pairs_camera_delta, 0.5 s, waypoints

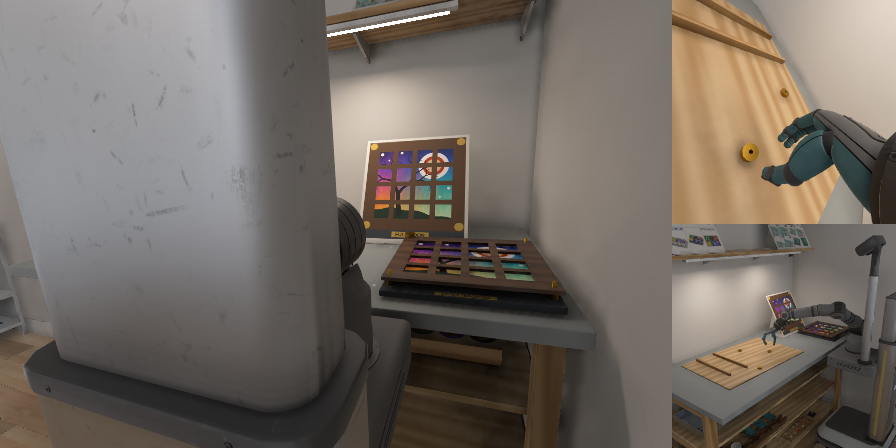R -223 11 976, 6 98 21, -10 -21 97, 39, tips 13 13 105, 18 65 105, 4 65 105. Base. Camera 273, -6 -97 -22

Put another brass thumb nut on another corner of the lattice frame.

position x=-20 y=+13 z=-1 rotation rx=+0.5 ry=-0.8 rz=-0.2 grip=-1 thumb thumb_x=+0 thumb_y=+0 thumb_z=+0 index index_x=+0 index_y=+0 index_z=+0 middle middle_x=+0 middle_y=-1 middle_z=+0 | base forward=+0 left=+0 turn_left=+0.0
